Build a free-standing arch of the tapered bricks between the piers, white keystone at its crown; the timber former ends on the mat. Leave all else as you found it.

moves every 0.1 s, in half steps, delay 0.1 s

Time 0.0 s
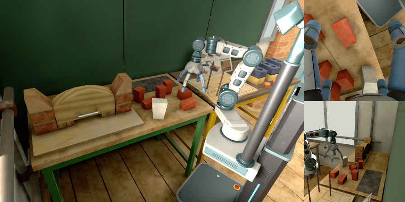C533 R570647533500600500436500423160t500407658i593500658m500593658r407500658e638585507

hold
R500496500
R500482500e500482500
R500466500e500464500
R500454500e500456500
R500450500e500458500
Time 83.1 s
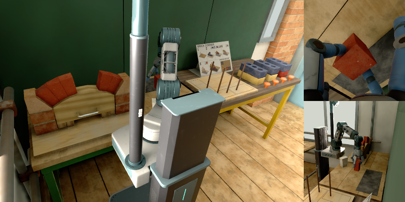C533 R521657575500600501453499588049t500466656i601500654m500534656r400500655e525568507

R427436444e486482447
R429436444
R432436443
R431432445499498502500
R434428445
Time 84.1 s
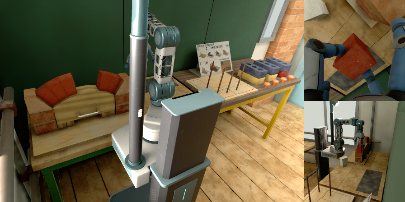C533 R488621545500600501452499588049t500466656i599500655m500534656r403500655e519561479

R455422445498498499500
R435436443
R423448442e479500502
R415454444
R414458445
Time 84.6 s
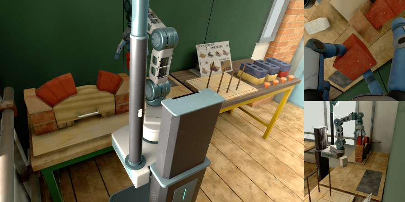C533 R474602530500600501451500587049t500466656i599500655m500534656r403500655e516561476

R411464446499498502500
R412466444
R412468444
R408474446
R407482448
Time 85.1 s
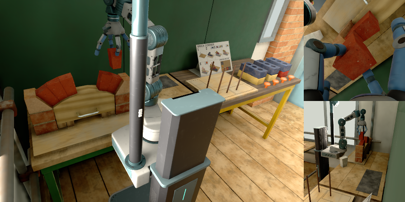C533 R451593515500600501451500587049t500466656i599500655m500534656r403500655e503561477

R410492447
R421514453
R432540461
R453568473
R473584483
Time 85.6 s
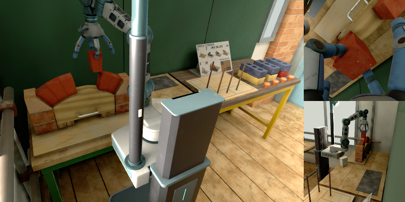C533 R428596502500600500451500587049t500466656i599500655m500534656r403500655e488561477

R490576493
R498554499
R502526501
R502506501
hold
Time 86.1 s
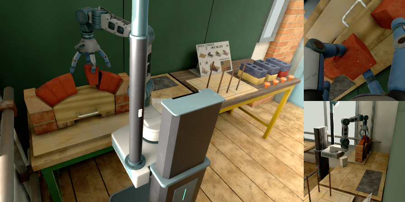C533 R424613499500600500451500587049t500466656i599500655m500534656r403500655e491561476

hold
R510504507500498500500
R520510514
R527506517
R524502514
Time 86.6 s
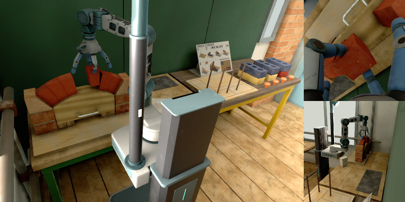C533 R426615501500600500450500587049t500466656i599500655m500534656r403500655e493561476

R515508506
R504516501
R497520498
R497520498t500523491i499500501m500463480
R498520499
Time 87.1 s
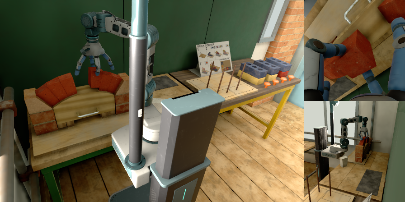C533 R428619502499600500450500587049t500466656i599500655m500534656r403500655e496561476

R498520499
R500512500
hold
Ri501500499
hold
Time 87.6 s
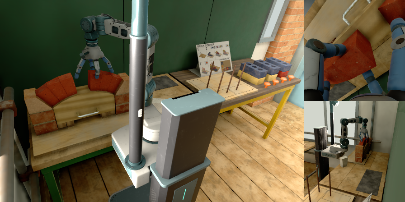C533 R427622502499600500450500587049t500465656i598500656m500534656r403500655e495561476

R502504501t500517494m500472487
Rt500506498i500500501m500490496
R502500501t500499500i499500501m500501500
Rt500497500m500503500
R502498501t500496500m500504500
R502484501
R500470500t500498500i505500497m500503500r495500498
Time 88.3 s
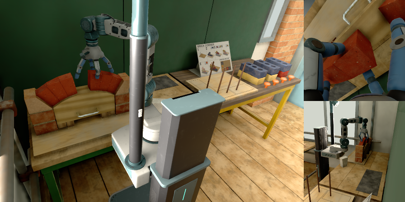C533 R427622502500600500450500587056t500462656i597500656m500537657r403500655e495561476

R499464497t500498501i513500492m500503501r484500492
R499462497t500498501i515500491m500503501r484500491
R500464500t500498501i514500491r486500491
R500470500i514500490m500502500r491500493
R500484500i512500491r494500495
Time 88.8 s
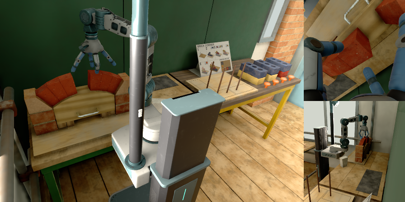C533 R428613502500600500450500587063t500458657i612500648m500541657r387500647e494561476

R500494500r494500495
Ri504500496r494500495
Ri502500498
Rr497500497 B499500499
B490500499
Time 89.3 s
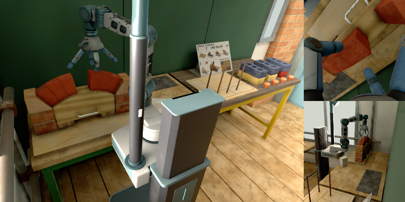C533 R427611502500600500450500587065t500458657i623500639m500542657r378500640e493561476

B476500500
B463500501
B459500501
R500500500 B465500501
B478500500
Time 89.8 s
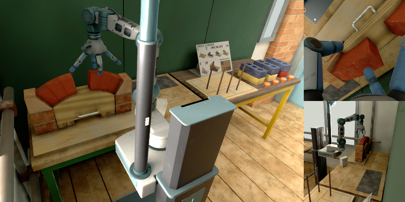C533 R435611489500600500450500587065t500458657i624500639m500542657r376500638e501561464

hold
hold
hold
hold
R523492506t500495500m500505500
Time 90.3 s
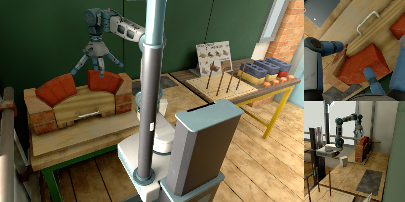C533 R437611485500600500450500587065t500458657i624500639m500542657r376500638e503561459

R546486517
R573482524
R588484527t500498500
R598486531
R599488532
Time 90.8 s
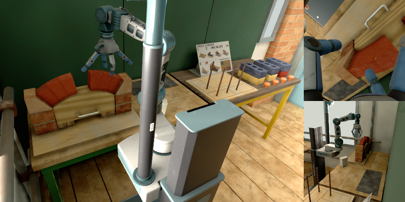C533 R449608489499600500450500587074t500453657i624500639m500547657r376500638e514562457

R599490532499508497500
R599494532499516497500
R598498534501524498500
R601500533501530498500
R599504532500534500500
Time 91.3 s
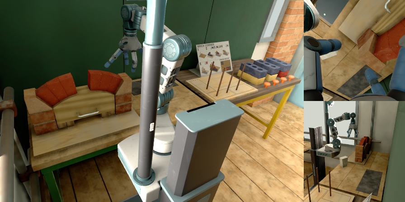C533 R479606498499600500459500591075t500453657i624500639m500547657r376500638e529563451

R597512533500536500500
R594528533499534497500e524502480
R587544533499530497500
R563564532501524498500
R541582528501516498500
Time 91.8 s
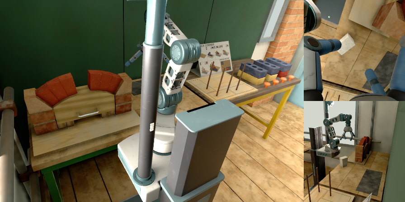C533 R504611507499600499489501599075t500453657i624500638m500547657r376500638e536564445

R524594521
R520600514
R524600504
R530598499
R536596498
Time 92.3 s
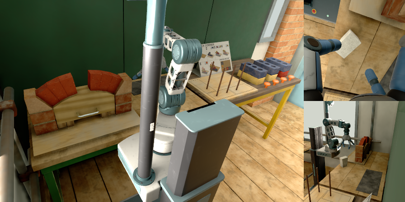C533 R513636512500600499496501600076t500452657i624500638m500547657r376500638e537564445

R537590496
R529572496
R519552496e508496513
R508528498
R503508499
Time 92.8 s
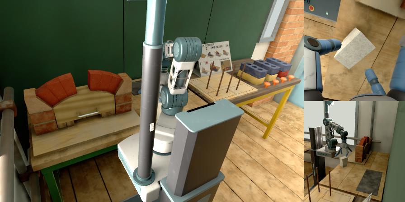C533 R521657511500600499496501600076t500452657i624500638m500547657r376500638e538563448

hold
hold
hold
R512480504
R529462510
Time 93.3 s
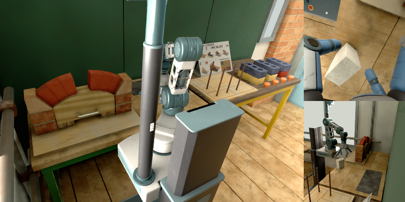C533 R522659511500600500496500600076t500452657i624500638m500547657r376500638e539563448

R552472516502498501500
R564498520
R554522518500498500500
R534534511
R514524505
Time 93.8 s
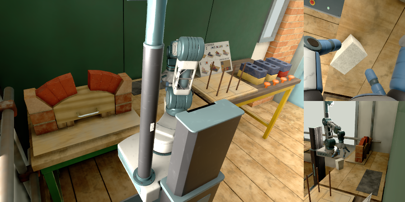C533 R534656515499600500494500600076t500452657i624500638m500547657r376500638e541562449

R504508501
hold
hold
R503486502
R509476504
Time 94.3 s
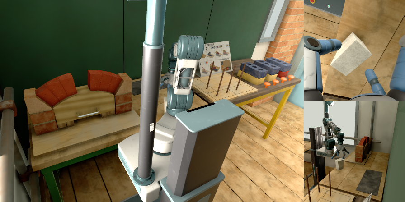C533 R536659516500600500494500600076t500452657i624500638m500547657r376500638e541562451

R518484505
R523498506
R518512505
R509522504
R503516502
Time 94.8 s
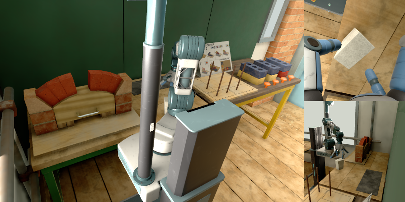C533 R540657517499600500494500600076t500452657i624500638m500547657r376500638e542562451

R502506501
hold
hold
R500520500500498500500
R500542500t500506499i499500500m500491499r501500501
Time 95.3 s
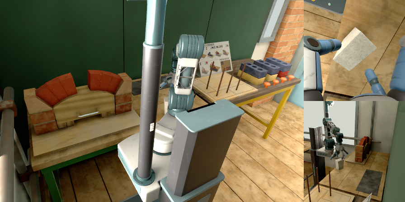C533 R541659517500600500494500600076t500452657i624500638m500547657r376500638e542561453

R500548500t500503500i500500499m500497500r500500499
R500540500t500508498i498500502m500488497r501500501
R499522497t500499501i501500499m500502501r499500499
Rm500503501
R500500500t500497501
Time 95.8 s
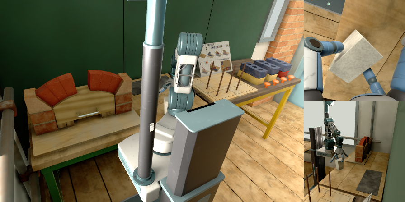C533 R541669517500600500493500600061t500459656i623500639m500539656r376500639e542561459

hold
Rt500507500m500494500
R500500500t500512500m500488500
R500502500t500512500m500488500
R500504500t500504499m500493499r501500501
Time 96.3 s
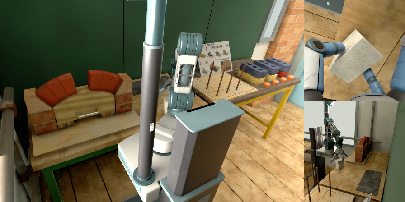C533 R541669517500600500493500600058t500462658i624500638m500539658r376500638e542561459

Rt500511495i497500503m500482493r503500503
R500504500t500521490i494500505m500467484r506500505
R500504500t500526487i493500506m500461478r507500506
Ri493500506r507500506
R500496500t500527488i493500505m500460478r507500505
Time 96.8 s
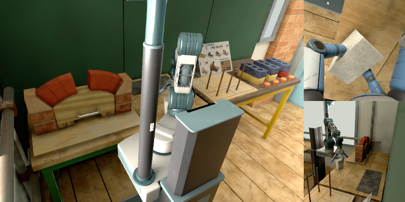C533 R541670517500600500493500600049t500466656i619500642m500534657r381500642e542561459

R497474498i493500505r507500505
R492446494i493500505r507500505
R485414490501500498500t500526488i493500505m500460477r507500505
R479396485i493500505m500459477r507500505e504506435
R473378483
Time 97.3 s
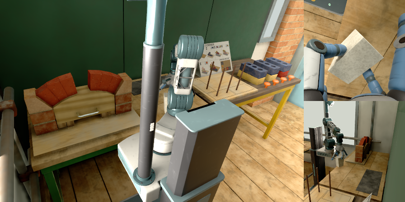C533 R539658515500600501493499600049t500466656i608500651m500535657r392500651e541562451

R470376484i499500500r501500500
R464384482i503500498r497500498
R458392483
R454394485i498500501r502500501
R447398485i498500501m500459476r502500501
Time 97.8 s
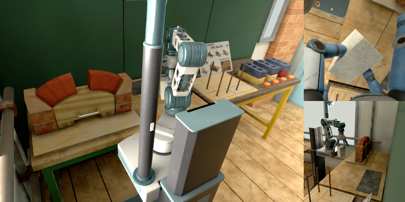C533 R530628511500600501493499600049t500466656i608500651m500535657r392500651e542565439

R437406486
R426414488i498500501r502500501
R413428489500494500500
R403444489499488502500i497500501r503500501
R397460484499484502500
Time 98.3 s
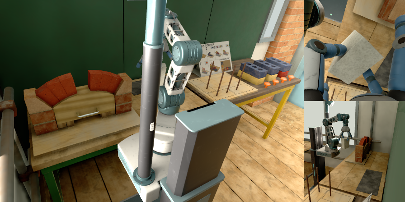C533 R510607507501600501490499600049t500466656i604500653m500535657r396500653e537565443

R394472478500482500500i497500502r503500501
R397478470500480500500i495500502r505500502
R400478462499478502500
R403478450499478502500i498500501
R408476439501476503500t500525489i499500500
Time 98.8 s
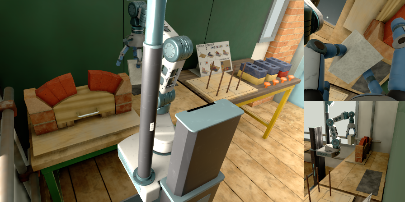C533 R482602500501600500473500596049t500466656i598500656m500535657r402500655e529563450

R415470434501476503500
R420466430499478502500
R421466428499482502500
R422466427500484500500
R421464428500486500500e445494513
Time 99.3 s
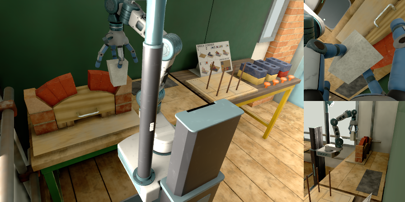C533 R460596481500600501455500589049t500466656i597500656m500534657r402500655e519563452

R417466433499492502500
R414470445
R406474460
R405486490
R408498524
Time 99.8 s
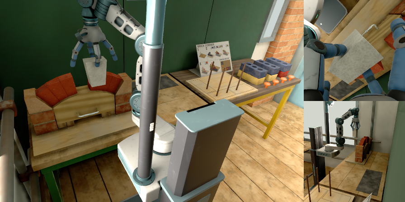C533 R436589467501600500451500587049t500466656i597500655m500534657r402500655e499561454

R418510555
R429518575
R439524584
R449526584
R465524568
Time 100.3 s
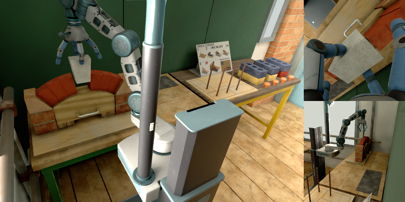C533 R415595483501600500450501587049t500466656i597500655m500534657r402500655e475565461

R479518548
R492506526
hold
R504492501
hold
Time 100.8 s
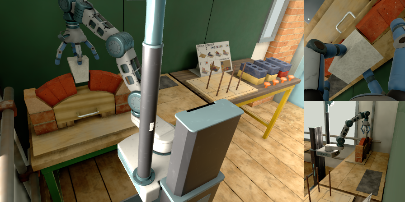C533 R410600492500600500451500587049t500466656i597500655m500534657r402500655e468568466

R503494499
R503508499500498500500
R506522499
R507528500
R507528500
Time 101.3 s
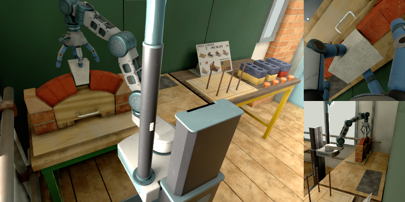C533 R411604492500600500450500586049t500466656i597500655m500534657r402500655e471567466

R503528499
R501528498m500458475
R503524499
R503516499
R503510499
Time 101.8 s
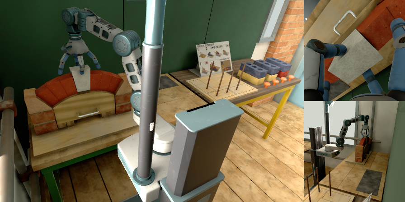C533 R411613492500600500450500586049t500466656i597500655m500534657r402500655e476566465

R503508499
R504502501
hold
R502502501
hold
R502508501t500521492m500463480
Rt500512497m500471488
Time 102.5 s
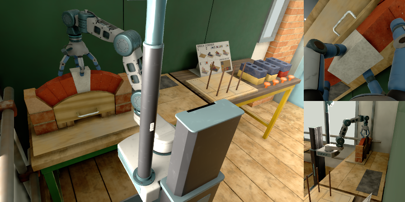C533 R411615492500600500450499587049t500466656i597500655m500534657r402500655e476566465

Rt500491505i498500501m500500503r502500501
Rt500462506i497500502m500536506r503500502
Rt500448501i496500502m500555502r504500502
Rt500458497m500547499
Rt500476495m500530495
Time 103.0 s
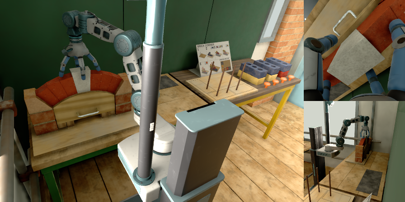C533 R411616493500600500450500587089t500442663i595500657m500550663r404500657e477566465

Rt500489497m500515495
hold
R502496501t500504499i494500500m500498498r506500500
R500476500t500512499i488500500m500490499r512500500
R502456497t500511500i488500500m500489500r512500500
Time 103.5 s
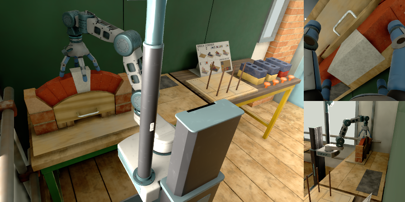C533 R411616492500600500450500586160t500408658i592500658m500591658r408500658e477566465

R504452483500504500500t500502501i496500501m500496501r504500501
R508458467500512500500t500513502i480500503m500479503r520500503
R517476441500522500500t500504500i494500501m500494501r506500501
R525492418500528500500t500515501i478500502m500478502r522500502
R530496404498532499500t500495498i507500497m500508497r493500497
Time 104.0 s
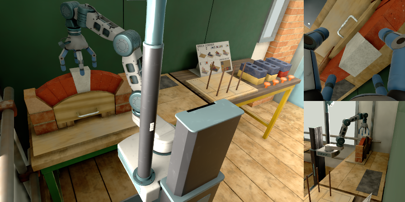C533 R413606485500600500458500591128t500425659i572500660m500572660r427500660e478564462

R529498401498534499500e544490467
R526500406498532499500r488500497
R525504418498528499500
R518524442498520499500m500502500
R508548467498510499500i501500500
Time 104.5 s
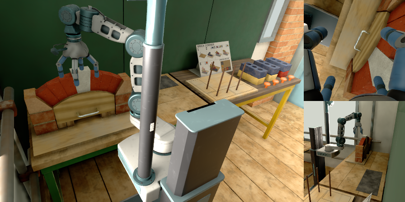C533 R421606460500600500487500599139t500420657i578500657m500579657r422500657e490561452

R504574488498504499500
R502592497
R500600500
R500602500
R501602503
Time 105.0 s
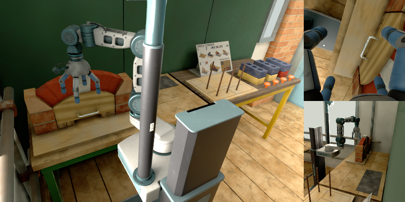C533 R422624456501600500492500600140t500420657i579500657m500580658r421500657e494561452

R501600503
R497594508
R492586512
R493578514
R495572511
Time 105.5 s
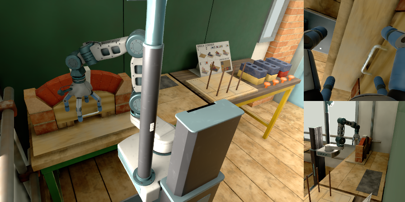C533 R421653457501600500491500600140t500420657i579500657m500580658r421500657e488562453

R497562508
R498554503
R499550502
R500550500
R500546500
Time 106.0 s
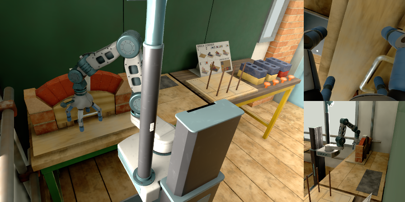C533 R421670459501600500491500600140t500420657i579500657m500580658r421500657e479563454

R500540500
R500522500
hold
hold
R500500500
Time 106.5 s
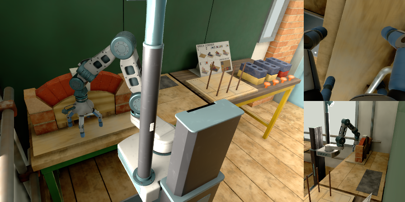C533 R420678459500600500491500600140t500420657i579500657m500580658r421500657e474565455

R501502498
R506502492
R509500484
R511500481
R512502479
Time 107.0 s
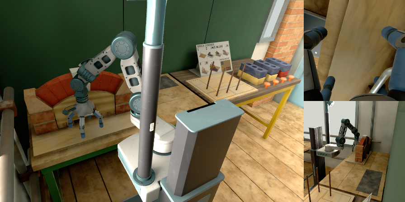C533 R421679457500600500492500600142t500420657i579500657m500581657r421500657e474564454

R514502476m500494501
R518502474m500489502
R522502469m500483504
R521500463m500481505
R520500460502502501500m500487503
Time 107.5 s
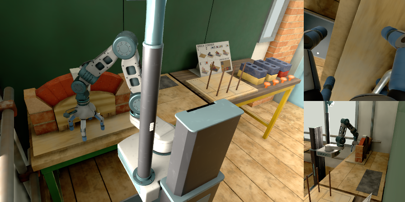C533 R425679452501600499491501600144t500420657i579500657m500584656r421500657e476564452

R525502457e518496491
R529502452e518498495
R530502453m500495501e516498494
R530502450m500496501e515498493
R528502449e512500494
